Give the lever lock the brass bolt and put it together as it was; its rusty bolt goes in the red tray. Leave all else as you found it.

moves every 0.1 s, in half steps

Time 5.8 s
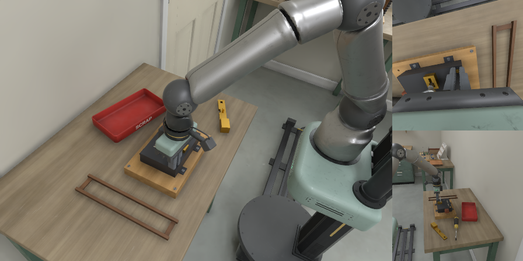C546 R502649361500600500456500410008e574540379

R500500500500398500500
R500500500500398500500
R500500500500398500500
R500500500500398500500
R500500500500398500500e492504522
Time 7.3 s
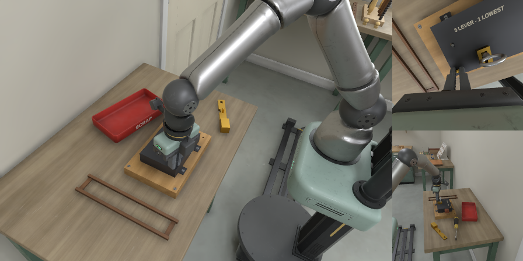C546 R502649361500600500568500573008e567544403

R500500500500398500500
R500500500500404500510
R500500500499440502506
R500500500498486499500
R500502500498542499500
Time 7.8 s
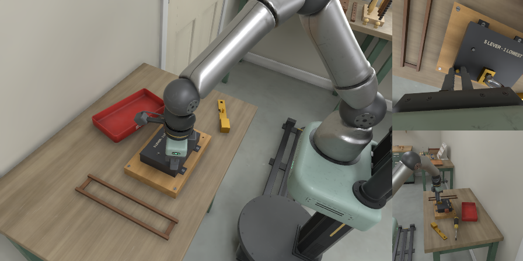C546 R502649361500600500501500600014e565546409

R500502500500588500500
R501500498500606500500
R498498499500608500500
R499500502500606500500
R500500500500608500500
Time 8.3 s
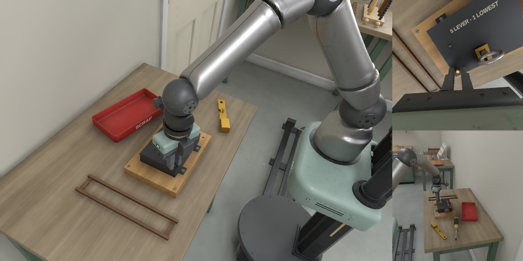C546 R502649361500600500581501558014e568543400

R500500500500608500500
R500500500500608500500
R501500498500606500500
R500500500500606500500
R500500500500608500500
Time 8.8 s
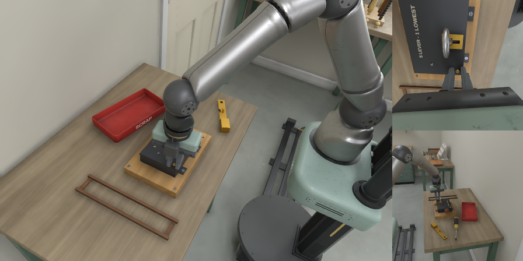C546 R502650361499600500592501460014e571540392

R500500500498608499500
R500500500498606499500
R500500500500606500500
R500500500501606498500
R500500500500608500500
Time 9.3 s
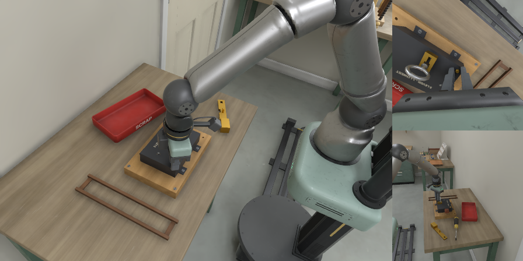C546 R502649361500600500514500401014e573540384

R500500500500608500500
R501500498500608500500
R500500500500608500500e509502465
R500500500500606500500
R500500500500606500500
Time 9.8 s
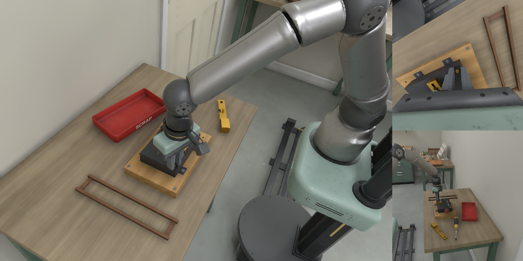C546 R502649361500600500422500438014e576540375

R500502500498606499500
R500500500500606500500
R500500500500608500500
R500500500500608500500
R502500501500608500500
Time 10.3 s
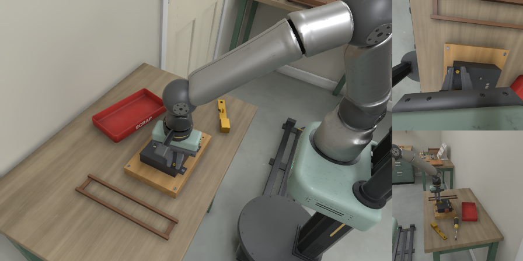C546 R502649361500600500406500535014e577542367

R500500500500606500500
R500500500500600500500
R500500500500562500500
hold
hold
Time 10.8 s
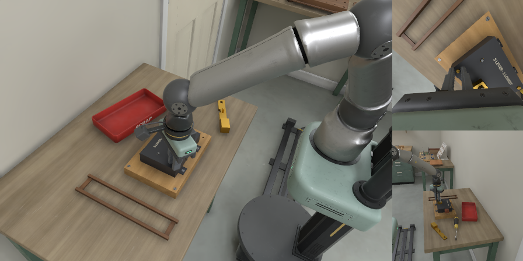C546 R502649361500600500450500586014e579543361

hold
R500500500500500500486
hold
hold
hold
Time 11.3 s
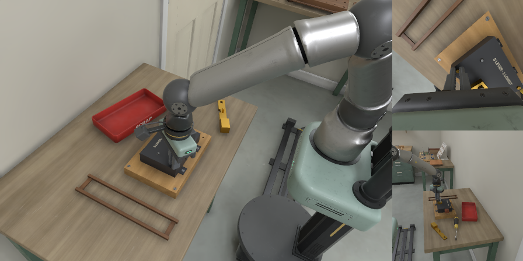C546 R502649361500600500450500586008e579543361

R500500500500492500500
R500500500500454500500
R500500500500414500500
R500500500500396500500
R500500500500392500500
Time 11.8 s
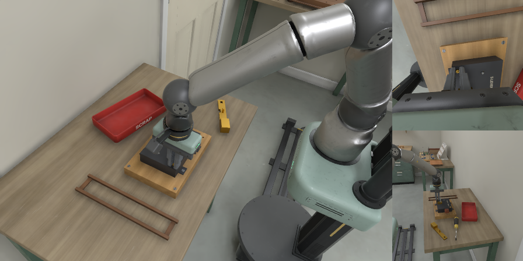C546 R502649361500600500407500538008e578542366

R500500500500394500500
R500500500500394500500
R500500500500392500500
R500500500500392500500
R500500500500394500500e494498523
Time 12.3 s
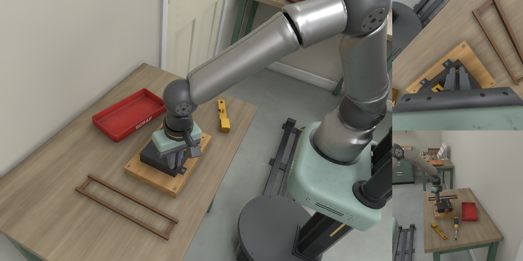C546 R502649361500600500420500440008e576540375

R500500500500394500500
R500500500500392500500
R500500500500392500500
R500500500500392500500
R500500500500392500500
